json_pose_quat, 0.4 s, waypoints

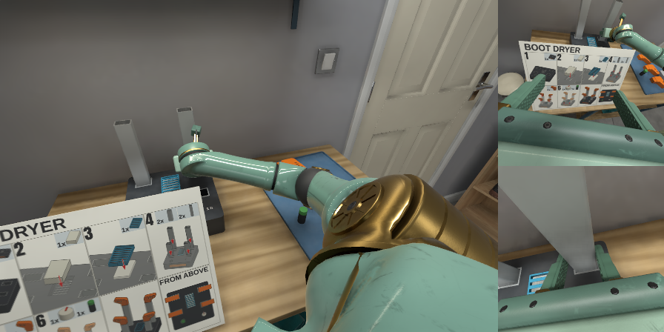R 596 -507 125, 63 -53 -57, -64 -76 0, 43. L 397 38 365, 45 -69 -57, -83 -56 3, 110. Base. Head -58 36. Camera 115 -75 561, 42 -69 -59, -85 -52 0
{"right": {"position": [0.596, -0.507, 0.125], "rotation": [0.160, 0.832, -0.304, 0.436], "gripper": 0.043}, "left": {"position": [0.397, 0.038, 0.365], "rotation": [0.228, 0.787, -0.409, 0.402], "gripper": 0.110}, "base": [0.000, 0.000, 0.000], "head": [-1.018, 0.630]}

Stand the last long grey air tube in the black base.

{"right": {"position": [0.596, -0.507, 0.116], "rotation": [0.159, 0.832, -0.304, 0.437], "gripper": 0.033}}
